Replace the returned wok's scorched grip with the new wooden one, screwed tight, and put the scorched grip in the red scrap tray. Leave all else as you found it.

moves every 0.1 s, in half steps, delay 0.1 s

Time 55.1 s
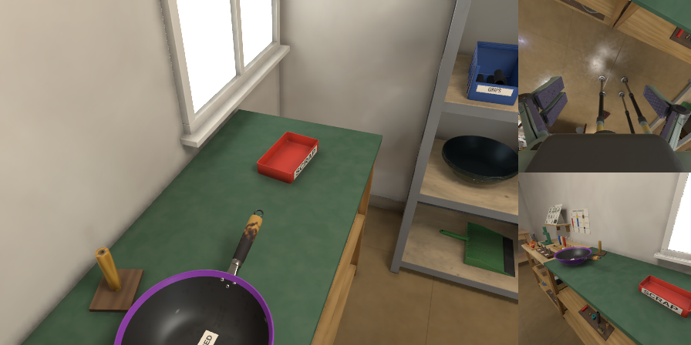C538 R529659275500600500504500600120e595619217

hold
B500499500
B499496498
B499492496
B498488494
B498484493
B497480491
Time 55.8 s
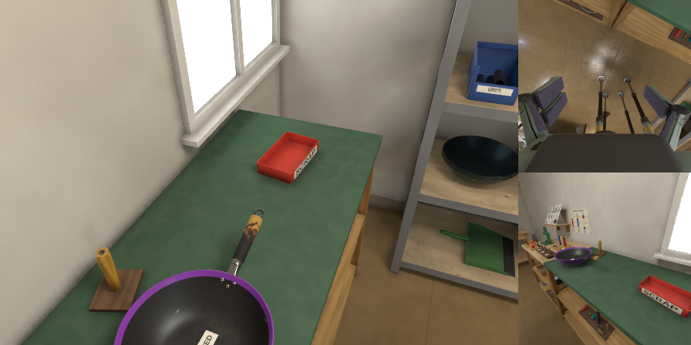C538 R529659280500600500506500600120e595620222

B496476489
B495472487
B495469486
B495466484
B494464483
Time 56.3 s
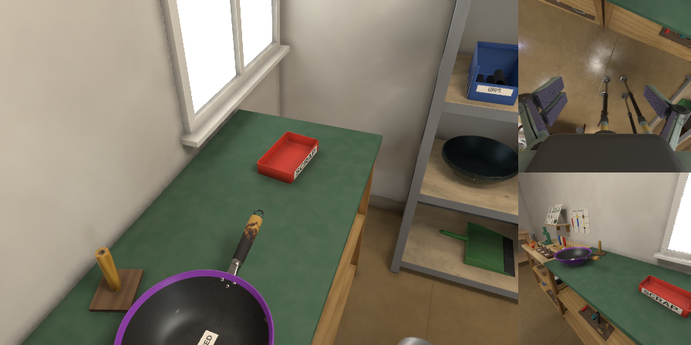C538 R532659299500600500510500600120e594619240

B494461482
B493459481
B493457480
B492455479
B493455479
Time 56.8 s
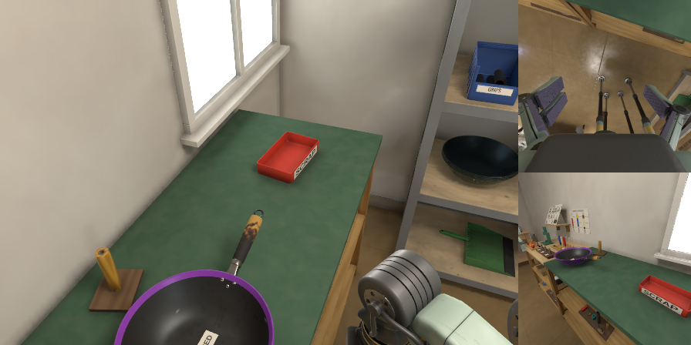C538 R537659328500600500517500599120e595619266

B492454479
B492454479
B492453478
B493454478
B493455479
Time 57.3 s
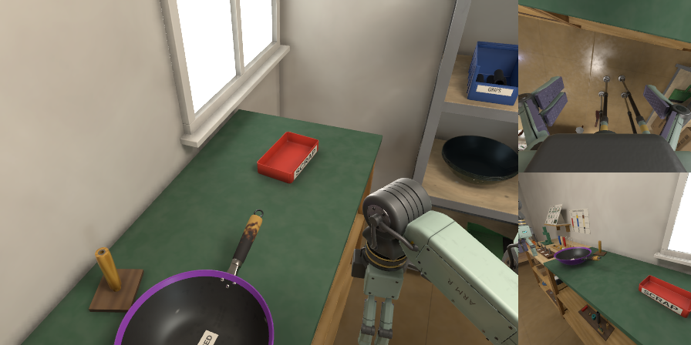C538 R545659361500600500524500597120e599619295

B492455479
B492456480
B493458480
B494460482
B494463483
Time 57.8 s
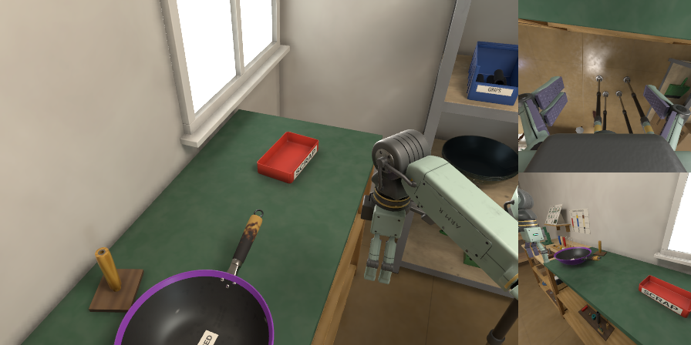C538 R555659392500600500531500595120e603619321

B494465484
B495469485
B496472487
B496475489
B497479490
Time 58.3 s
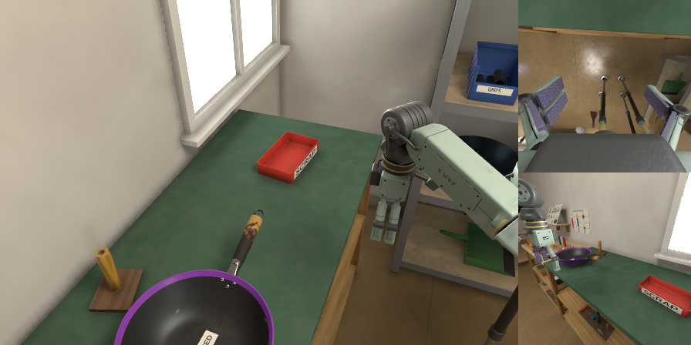C538 R564659413500600500536500593120e608619339

B497483492
B498487494
B499491496
B499495497
hold
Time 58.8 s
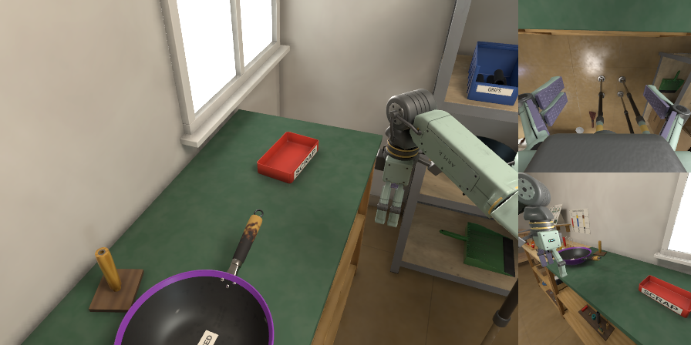C538 R568659423500600500538500592120e610619346

hold
hold
hold
hold
hold
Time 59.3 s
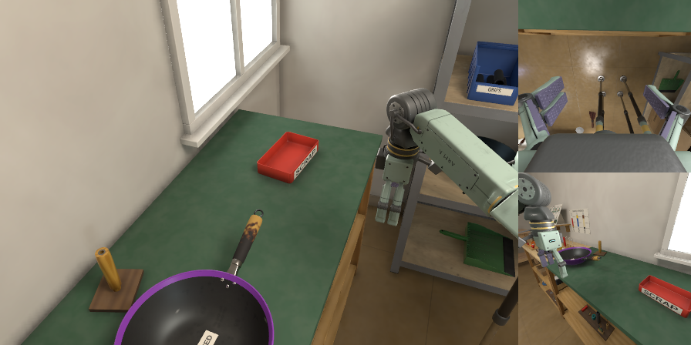C538 R568659423500600500539500592120e610619346

R492502501498504503464
R482504505494508508500
R467506509488514514500
R456508511482520519500
R442512513474524523500e447496534
R433514516469528527500e438502540
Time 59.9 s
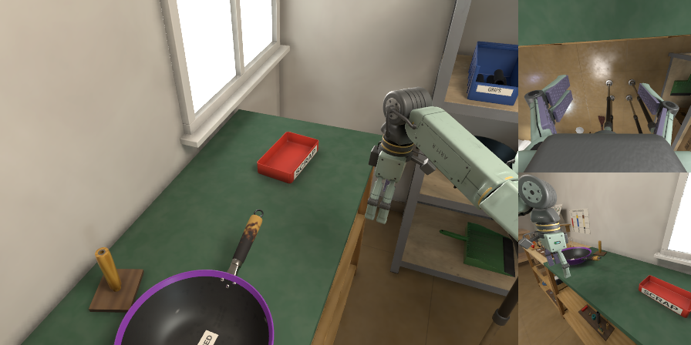C538 R561660425489599490548514587098e603618351

R423516519465532529500
R421516518461534529500
R421514518458534529500
R423514519456532528500
R423514519456532525500e452486559
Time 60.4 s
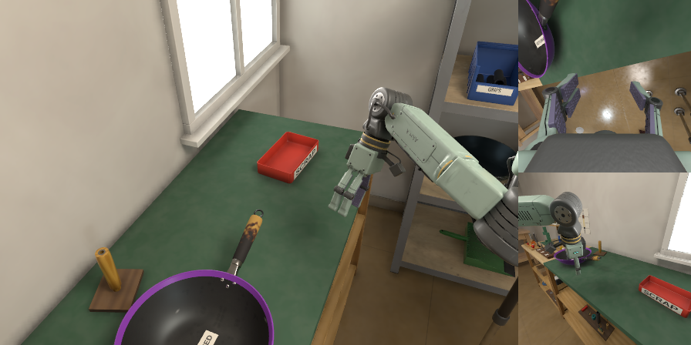C538 R541664429461586466561552560084e591612365

R421514518451530524500e444504559
R423514517450528523500e451498563
R424514518450526523500e461486570
R427510517451524522500e466482574
R431512518452520520500e466490569
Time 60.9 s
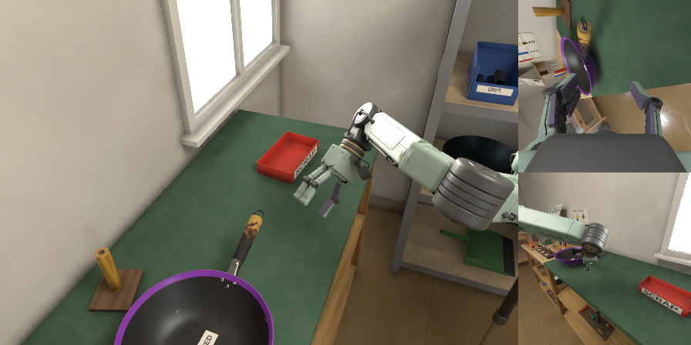C538 R522668434436556448558580515084e579610382

R442510513458516515500e472496561
R453508511466512513500e477502547
R468504507477508508500
R481504503485506507500
R492502501
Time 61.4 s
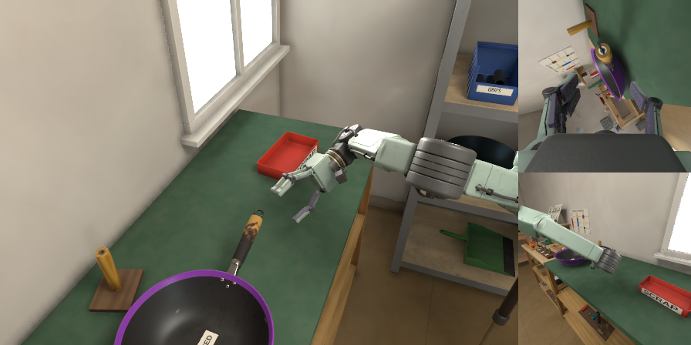C538 R509670437425532442549586484084e573610394

R496500502497502500500
R497500500
hold
hold
hold
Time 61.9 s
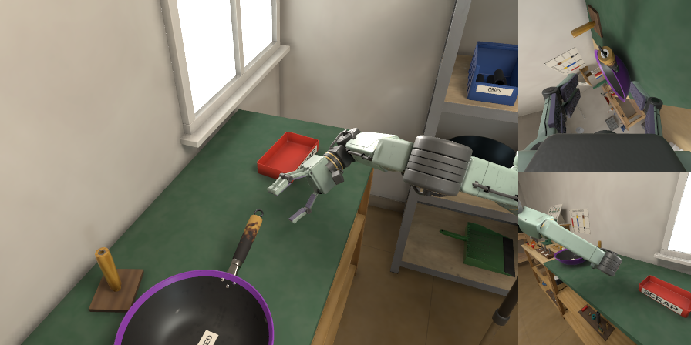C538 R508670437424530442548586481084e573610394

R498502503503494502460
R493504507507488505460
R484508516509480509460
R477510526514472512463
R469512537517464517500
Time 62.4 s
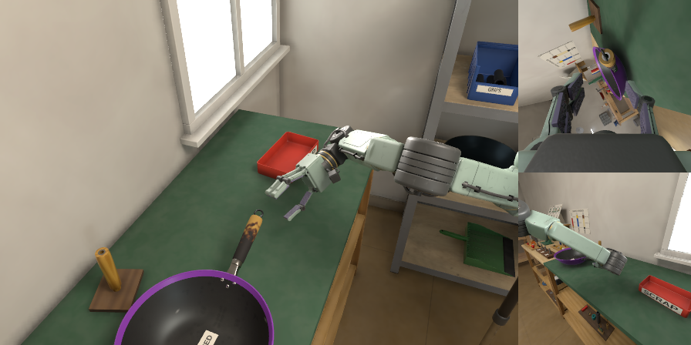C538 R505671440431530434544589493061e568615400

R466514542520458521500e464544587
R464516538518454523500e476526608
R464514531518450527500e489514614
R469512510517452529500e495512594
R474514489513460526500e497514564
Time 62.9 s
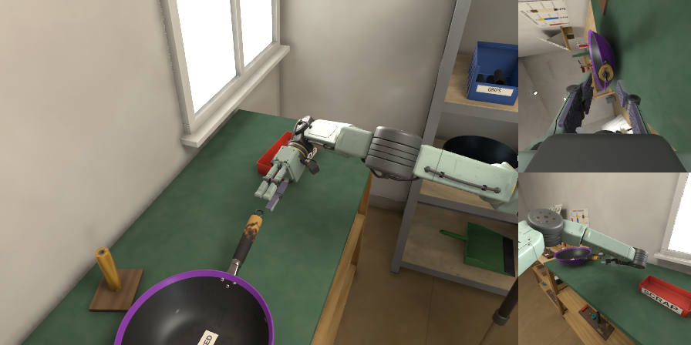C538 R496675448456529415521595522041e563623426

R478514472507476517500e497512522
R483512469
R488510472
R492508477
R494506484
